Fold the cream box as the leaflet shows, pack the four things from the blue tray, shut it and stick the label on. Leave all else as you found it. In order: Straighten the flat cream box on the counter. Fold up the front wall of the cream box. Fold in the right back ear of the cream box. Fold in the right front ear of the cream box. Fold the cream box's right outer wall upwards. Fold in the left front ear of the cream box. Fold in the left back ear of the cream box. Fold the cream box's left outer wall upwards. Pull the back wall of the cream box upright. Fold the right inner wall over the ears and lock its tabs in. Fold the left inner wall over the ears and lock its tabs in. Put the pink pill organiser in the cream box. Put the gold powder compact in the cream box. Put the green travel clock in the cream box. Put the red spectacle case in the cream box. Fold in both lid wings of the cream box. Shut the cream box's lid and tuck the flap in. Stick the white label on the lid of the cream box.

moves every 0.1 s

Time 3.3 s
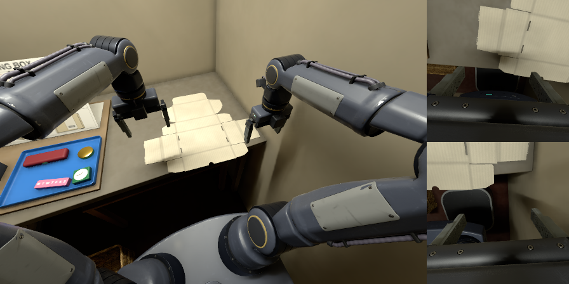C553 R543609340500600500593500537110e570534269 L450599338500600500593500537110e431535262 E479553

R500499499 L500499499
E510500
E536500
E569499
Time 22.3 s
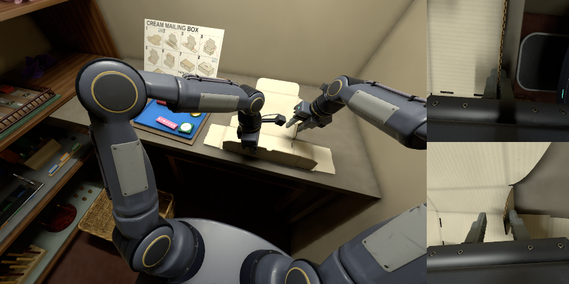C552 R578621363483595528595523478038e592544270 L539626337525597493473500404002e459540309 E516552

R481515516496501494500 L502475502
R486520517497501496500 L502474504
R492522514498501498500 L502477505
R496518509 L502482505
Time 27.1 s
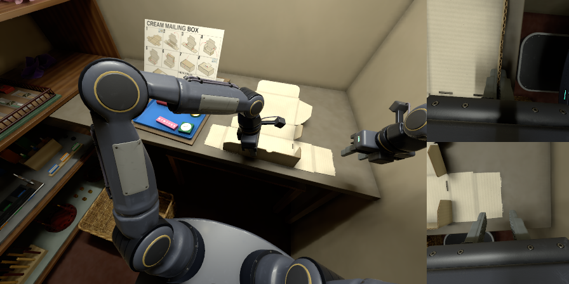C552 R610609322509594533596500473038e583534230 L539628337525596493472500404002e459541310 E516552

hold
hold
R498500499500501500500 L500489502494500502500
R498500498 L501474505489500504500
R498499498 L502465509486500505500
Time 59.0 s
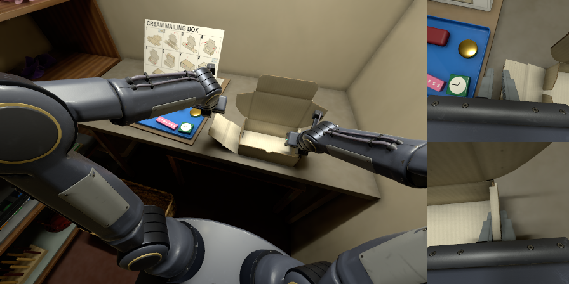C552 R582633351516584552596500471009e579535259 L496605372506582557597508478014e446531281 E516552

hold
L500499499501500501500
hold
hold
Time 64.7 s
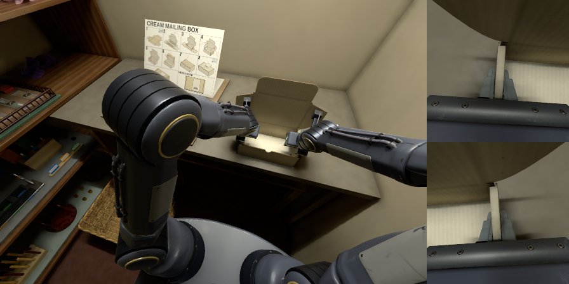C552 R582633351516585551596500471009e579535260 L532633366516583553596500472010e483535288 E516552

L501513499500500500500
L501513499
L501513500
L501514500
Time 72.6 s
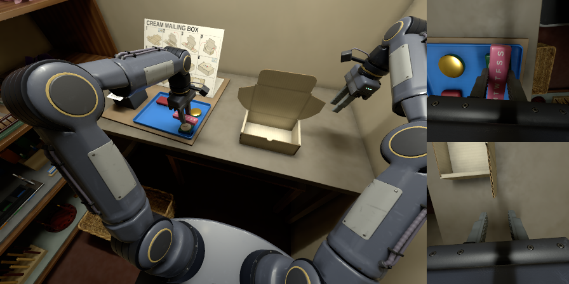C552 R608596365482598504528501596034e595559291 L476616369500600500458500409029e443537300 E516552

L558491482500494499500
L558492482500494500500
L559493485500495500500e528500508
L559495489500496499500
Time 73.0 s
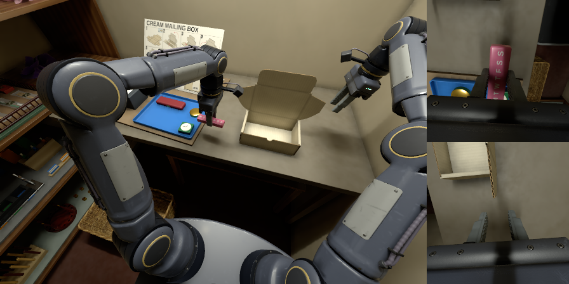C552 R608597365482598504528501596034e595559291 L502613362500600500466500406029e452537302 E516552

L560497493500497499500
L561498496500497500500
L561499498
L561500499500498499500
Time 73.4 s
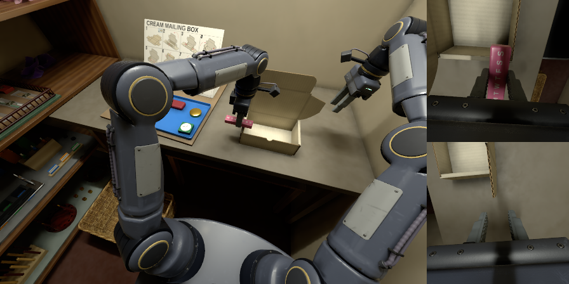C552 R608597365482598504528501596034e594559291 L529612361499600500470499405029e469541309 E516552

L555503499
L547507499501499499500
L535517499
L520529499
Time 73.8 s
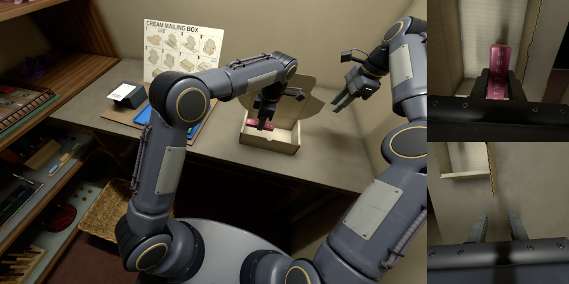C552 R608597365482598505528501596034e594559291 L547618361500600500471500404029e484548313 E516552

L508536499
L501537500
L499529500500499500500
L499520499
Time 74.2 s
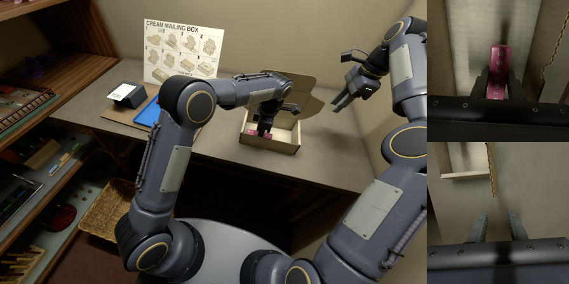C552 R608597365482598504528501596034e594559291 L549632361500600500472500404029e488552316 E516552

L499511499
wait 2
L498500500500500500510
L498500500500500500509
hold
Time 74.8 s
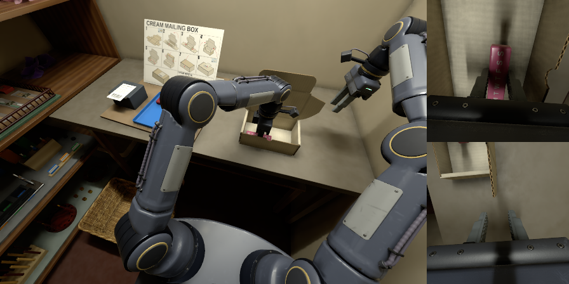C552 R608597365482598504528501596034e594559291 L549634361500600500472500404029e488552317 E516552

hold
hold
hold
L499497499
L500481499
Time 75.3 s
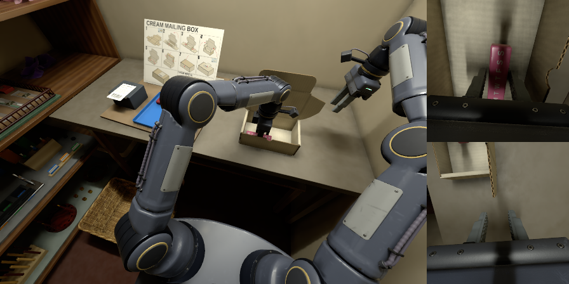C552 R608597365482598504528501596034e594559291 L548634361500600500472500404038e488552317 E516552

L499462499
L496454500501497499500
L491458501501493499500
L478470506502483499500
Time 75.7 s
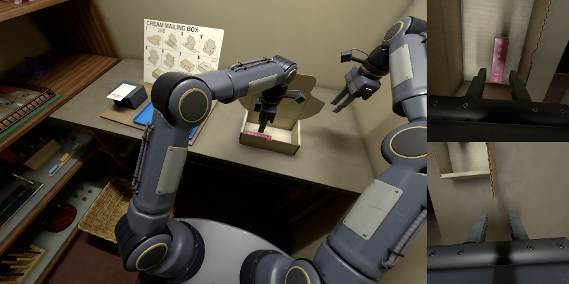C552 R608597365482598504528501596034e594559291 L547617362501600501477501403038e485548313 E516552

L465484511503471498500
L455493514504463497500
L450497516504459497500
L450498516504459497500
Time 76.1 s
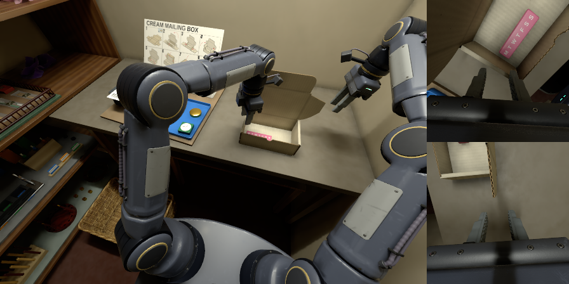C552 R608597365482598504528501596034e594559291 L529613367502600507528506404038e474541308 E516552

L450498515505459497500
L452497515505459497500
L456498515504461497500e490494489
L461499517504459497500
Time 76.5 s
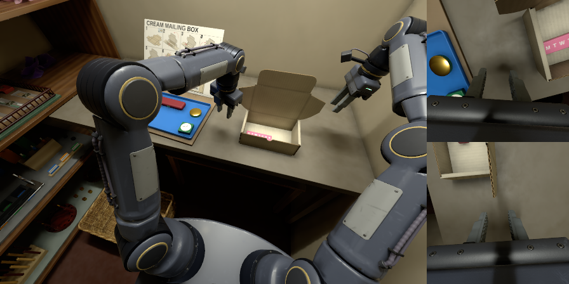C552 R608597365482598504528501596034e595559291 L509612374500599514578509437038e466537302 E516552

L465501518505457497500
L468501519505458497500
L471502519505458497500
L474502519504459497500
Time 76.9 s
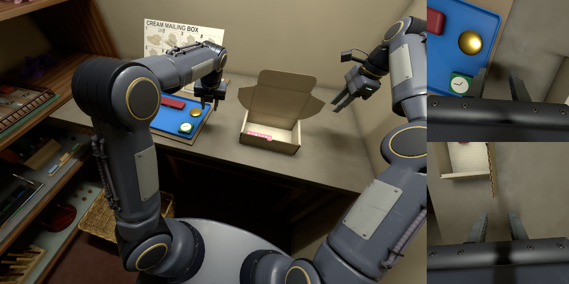C552 R608596365482598504528501596034e595559291 L495613383494598519600507499038e466537302 E516552

L474502518504460497500
L473502518505459497500
L474502517505460497500
L483502511503473498500
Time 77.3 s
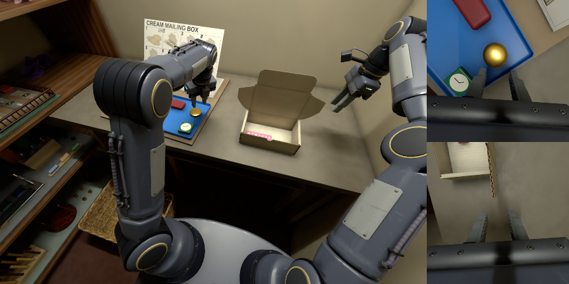C552 R608596365482598504528501596034e595559291 L484614391486597519583501556038e471540306 E516552

hold
hold
hold
L499503500500500500540
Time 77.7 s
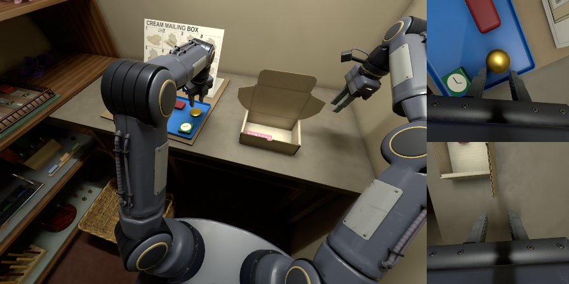C552 R608596365482598504528501596034e595559291 L482614392485597519577500564038e472540307 E516552

L498507502
L498509502
L498509502
L497510502
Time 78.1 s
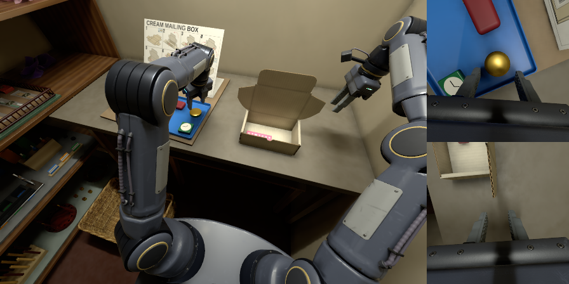C552 R608596365482598504528501596034e595559291 L481618393485597518577500564065e472541308 E516552

L497509502
L498509502
L498510502
L498511502
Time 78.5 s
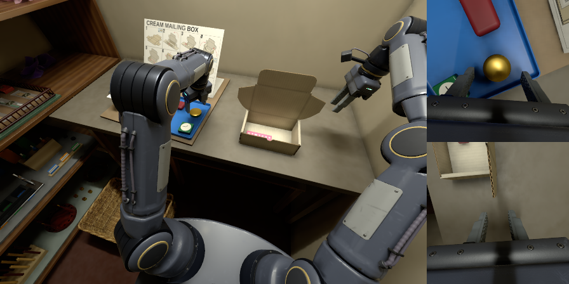C552 R608596365482598504528501596034e594559291 L481622395485597518577500564078e473543310 E516552

L498513501
L498515500
L499516500
L500510499
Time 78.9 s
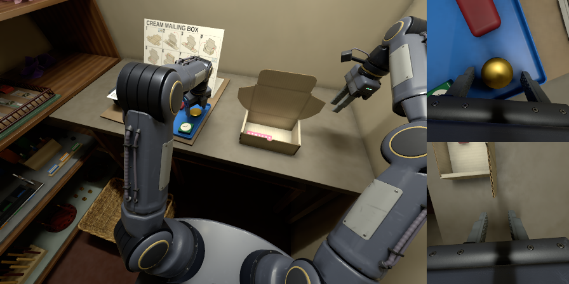C552 R608596365482598504528501596034e595559291 L480629395485597518577500564078e474544312 E516552

L500503499
hold
hold
L499499499500500501496
hold
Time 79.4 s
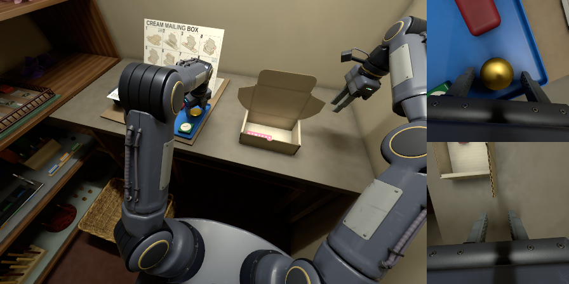C552 R608596365482598504528501596034e595559291 L480630395484597518577500564078e474544312 E516552

hold
hold
L500500499501500499496
hold
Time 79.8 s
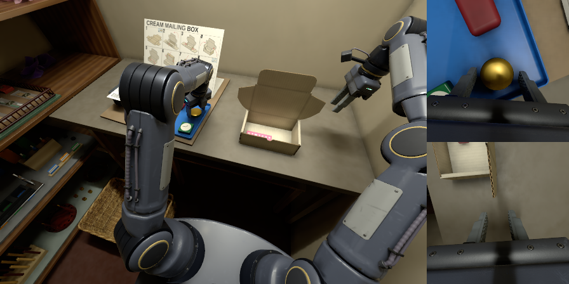C552 R608596365482598504528501596034e594559291 L480630395484597519577500564070e474544312 E516552

L499499499500500500496
hold
L499499500500500500496
hold
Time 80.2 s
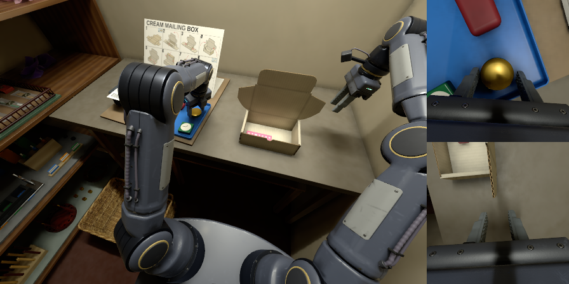C552 R608596365482598504528501596034e594559291 L480630395484597519577500564062e474544312 E516552

L500500499500500500496
hold
L500499499500501500496
hold
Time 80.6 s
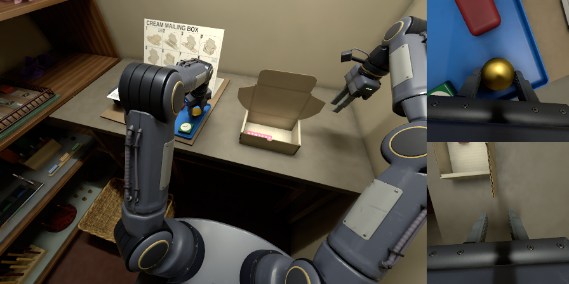C552 R608596365482598504528501596034e594559291 L480630395484597519577500564055e474544312 E516552

L499499499500500500496
hold
L499499499500500500496
hold
L500491499
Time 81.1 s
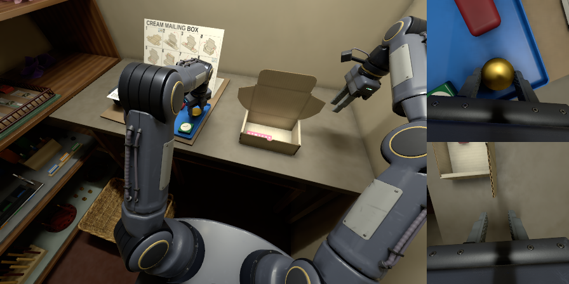C552 R608596365482598504528501596034e595559291 L480630395484597518577500564054e474544312 E516552

L501476499
L508468494500507500500
L520470485500518500500
L532477476500528500500
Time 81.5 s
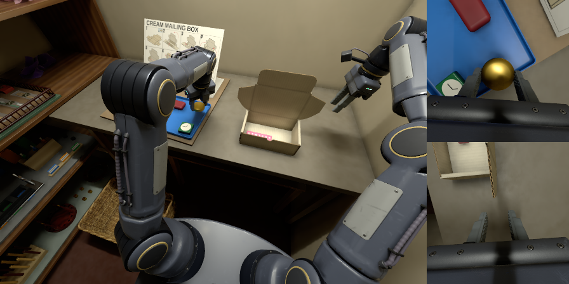C552 R608596365482598504528501596034e595559291 L486618391488597521588500548054e471541307 E516552

L542481470500537500500
L548486468500538500500
L552489470500535500500
L556492475500527500500
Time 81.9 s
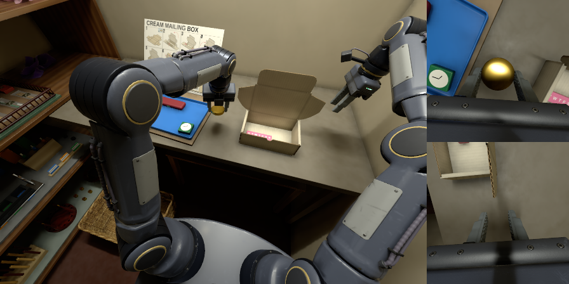C552 R608596365482598504528501596034e595559291 L508612378500597525600500497054e467536299 E516552

L559496482500516500500
L564498486500510500500
L565499488499507500500
L563500489500506499500
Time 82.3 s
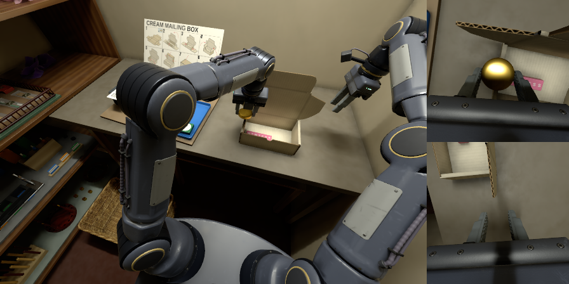C552 R608597365482598504528501596034e594559291 L536611373504597524598501481054e479539301 E516552

L563500489500505499500
L562500489500505499500
L556503490500505500500
L545511491501505500500
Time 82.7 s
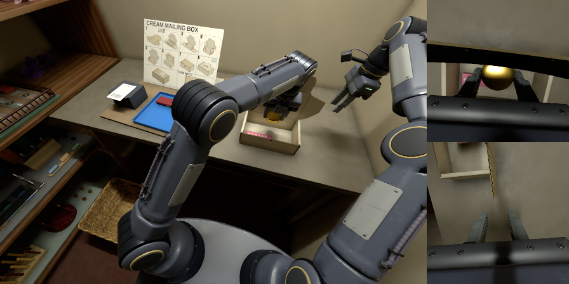C552 R608597365482598505528501596034e594559291 L562613368505597523596501474054e497548304 E516552

L530523494501503499500
L515533497
L504539499
L500536500500501500500
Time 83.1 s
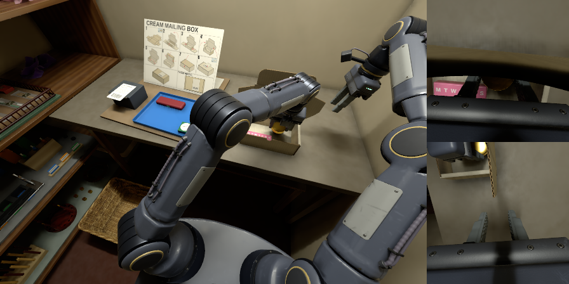C552 R608597365482598504528501596034e594559291 L568628367506597523596500472054e504554305 E516552

L498526500
L498515499
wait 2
L499500500
hold
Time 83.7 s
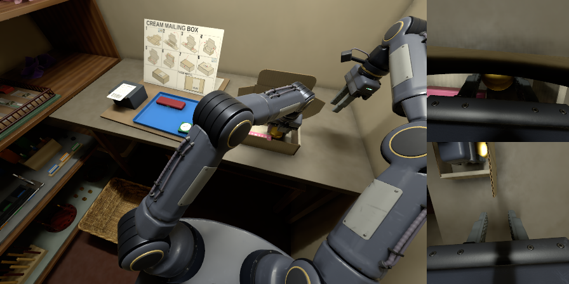C552 R608597365482598504528501596034e594559291 L568633368506597524596501471054e505555306 E516552

hold
L499500500500500500510
L499500500500500500509
hold
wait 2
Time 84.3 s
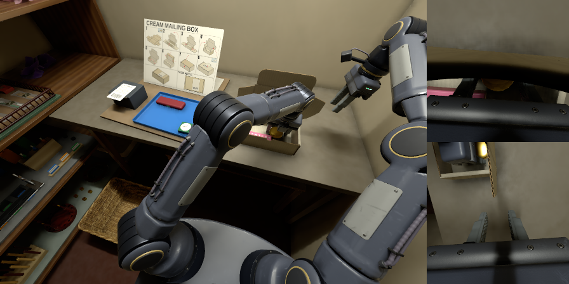C552 R608597365482598504528501596034e594559291 L568634368506597523596501471063e505556306 E516552

L498499499
L498487499
L499467499
L496455499
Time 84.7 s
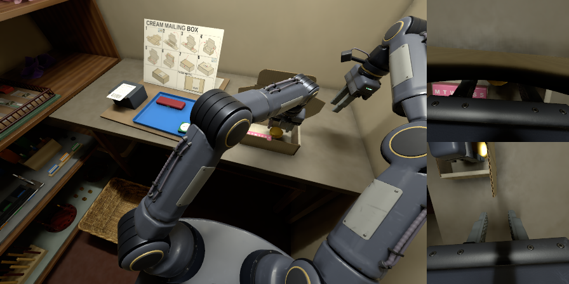C552 R608597365482598504528501596034e594559291 L568625367507597524596501471063e504554305 E516552

L491456498
L477466496e483483491
L459482493500499500500e470474487
L444492492e458470486
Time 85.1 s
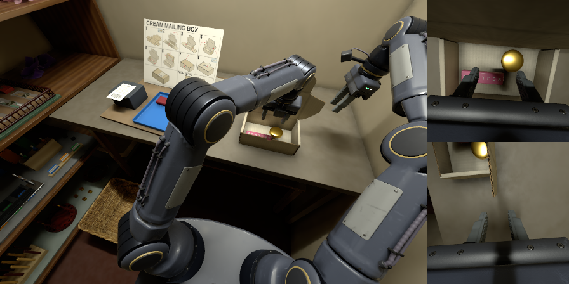C552 R608597365482598504528501596034e594559291 L555613366506597524596500472063e495546301 E516552

L437496491
L435497490
L435498490
L436498491
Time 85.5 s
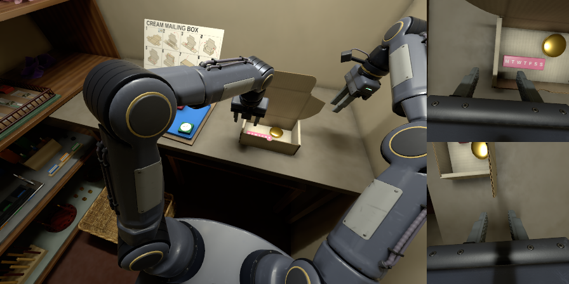C552 R608597365482598504528501596034e594559291 L527612362507597524596500472063e473535294 E516552

R499499499 L434498491
L437499492
L436499495
L438500501
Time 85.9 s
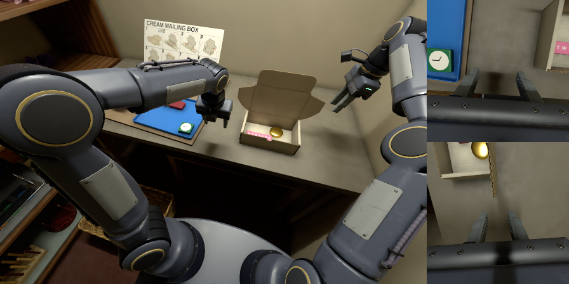C552 R608597365482598504528501596034e595559291 L500612359507597524596500472063e452531287 E516552

L438502510499499501500
L439504516
L439504517500499500500
L453502512
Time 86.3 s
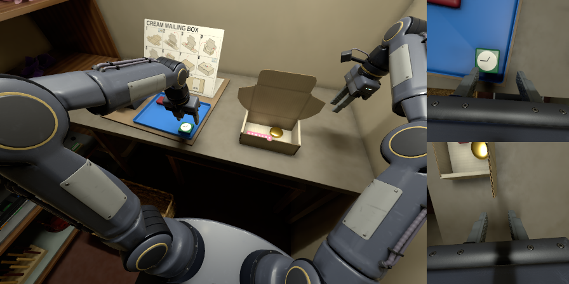C552 R608597365482598504528501596034e595559291 L473614366507597523596500473063e441532283 E516552

L476500506
hold
hold
hold
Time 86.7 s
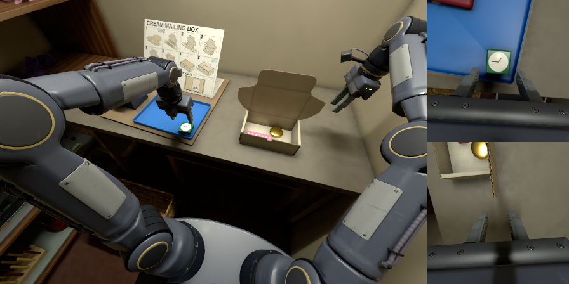C552 R608597365482598504528501596034e595559291 L470614367507597523596500473063e440533283 E516552

hold
L502513503
L504526507500501500500
L503529507500502500500
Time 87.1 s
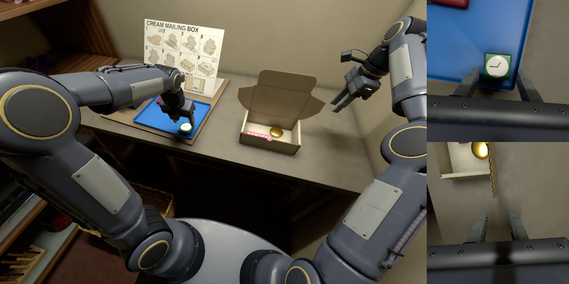C552 R608597365482598504528501596034e595559291 L471621369507597523596500472063e443533286 E516552

L502525504
L501521501
L500518500
L499511500
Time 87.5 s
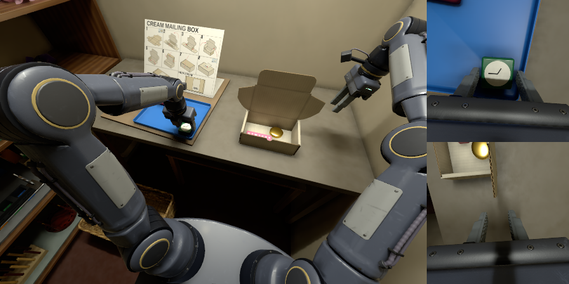C552 R608596365482598505528501596034e595559291 L472629370507597523596500471063e446533291 E516552

hold
hold
hold
hold
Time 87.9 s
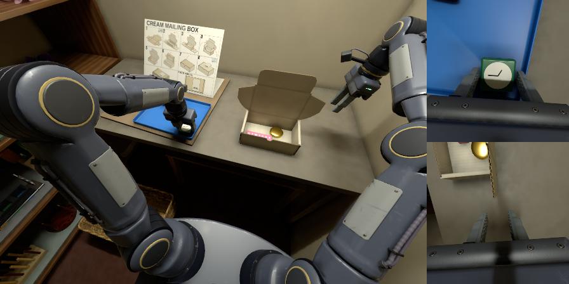C552 R608597365482598504528501596034e595559291 L472630370507597523596500472063e446534292 E516552

hold
L500499499500500500496
hold
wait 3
L499500499500500500496
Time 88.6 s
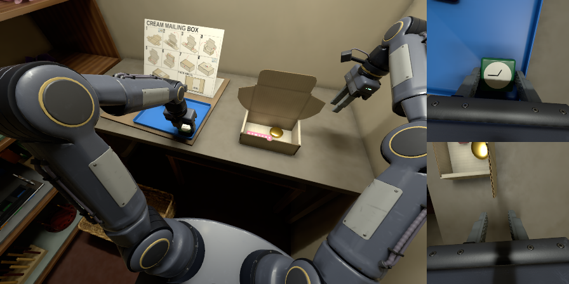C552 R608597365482598504528501596034e595559291 L472630370507597523596500472055e446534292 E516552

hold
L500499499500500500496
hold
L500499499500500500496
L500491499
L501476499
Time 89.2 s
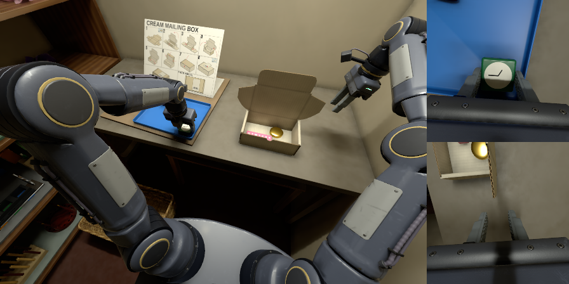C552 R608597365482598504528501596034e595559291 L472629370507597523596500472054e446533291 E516552

L510468496
L523470492500500500505
L538477488
L552481484e517497498
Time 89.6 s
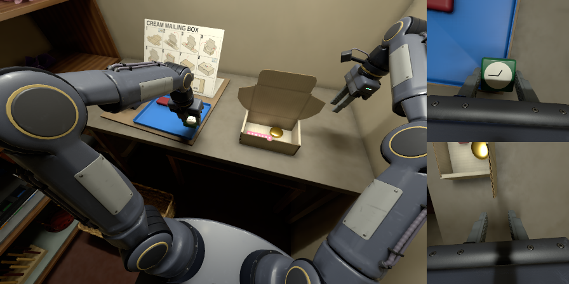C552 R608597365482598504528501596034e595559291 L482617367507597523596500471054e445532287 E516552

L559486485
L561489490
L561493499
L562496508
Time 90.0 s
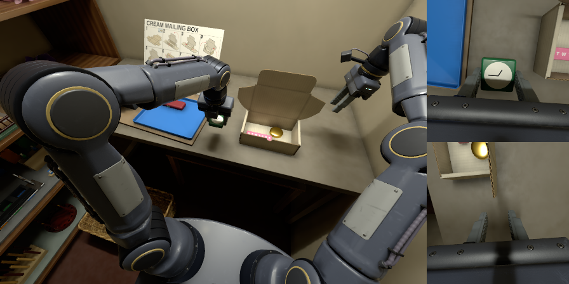C552 R608597365482598504528501596034e595559291 L508612363506597523596501472054e458532290 E516552

L562498513
L561499515
L559501515
L554504515
